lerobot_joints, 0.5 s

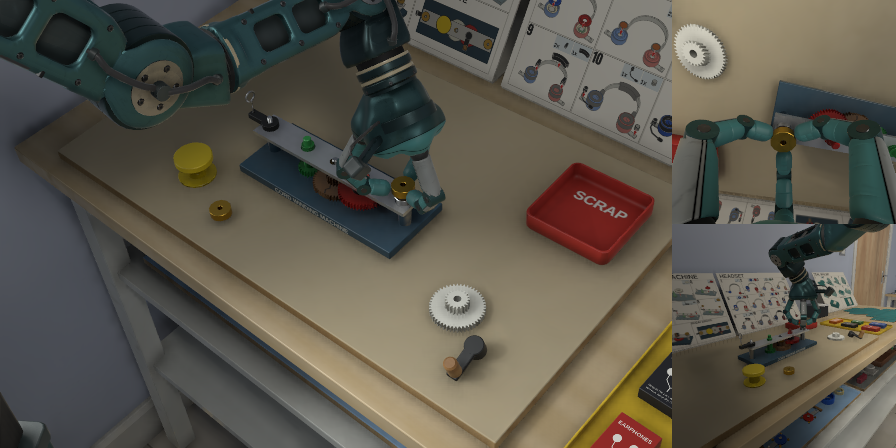R joints 41 29 56 -39 -92 -78, 369 -345 76, 1 -1 -100, 78 62 0, 27, tips 0 -23 135, 19 11 136, -18 11 135. Torso joints 813. Base. Camera -441 -454 894, 67 16 -72, 13 -99 -9
{"j1.pos": 41.1, "j2.pos": 29.0, "j3.pos": 55.9, "j4.pos": -39.2, "j5.pos": -92.1, "j6.pos": -78.1, "grip.pos": 19, "thumb_x.pos": 0.0, "thumb_y.pos": -22.8, "thumb_z.pos": 135.5, "index_x.pos": 19.1, "index_y.pos": 11.0, "index_z.pos": 135.5, "middle_x.pos": -18.3, "middle_y.pos": 10.6, "middle_z.pos": 134.7, "t1.pos": 812.9, "forward.pos": 0.0, "left.pos": 0.0, "turn_left.pos": 0.0}

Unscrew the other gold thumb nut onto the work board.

{"j1.pos": 42.7, "j2.pos": 39.0, "j3.pos": 37.3, "j4.pos": -31.4, "j5.pos": -101.8, "j6.pos": -51.1, "grip.pos": 5, "thumb_x.pos": 0.0, "thumb_y.pos": -12.0, "thumb_z.pos": 130.3, "index_x.pos": 6.2, "index_y.pos": 3.8, "index_z.pos": 127.3, "middle_x.pos": -6.5, "middle_y.pos": 3.7, "middle_z.pos": 127.5, "t1.pos": 812.8, "forward.pos": 0.0, "left.pos": 0.0, "turn_left.pos": 0.0}
